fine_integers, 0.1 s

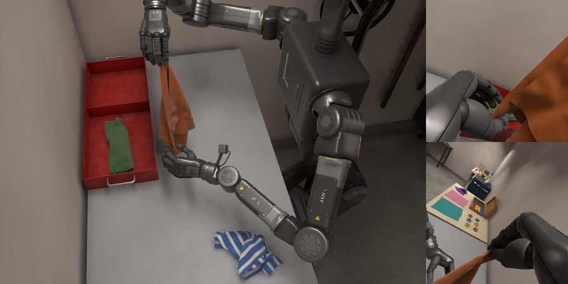R 459 -24 475, 5 44 -90, 11 89 44, 0, tips 15 45 125, 22 51 126, 5 49 126, -13 47 122, -28 49 109. L 461 53 173, 28 -93 -26, -95 -23 -20, 22, tips 15 -28 124, 21 -65 125, 4 -65 126, -13 -66 122, -28 -68 109. Base. Camera 488 869 1234, -12 -61 -79, -98 18 0
45863,-2367,47507,1873,30324,7029,0,1480,4495,12454,2184,5138,12601,458,4880,12637,-1279,4739,12196,-2759,4862,10898,46124,5304,17344,15349,-14197,13850,2193,1530,-2823,12427,2102,-6511,12521,392,-6521,12552,-1261,-6589,12153,-2754,-6804,10900,0,0,0

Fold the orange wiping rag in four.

45867,-2371,47529,1894,30324,7028,0,2063,8602,9965,1814,2483,11250,489,3514,11891,-1279,4734,12197,-2751,4858,10898,46105,5298,17345,15341,-14192,13851,1698,1529,-3173,12427,2102,-6211,12521,392,-6071,12552,-1262,-6239,12153,-2754,-6454,10900,0,-2,-1
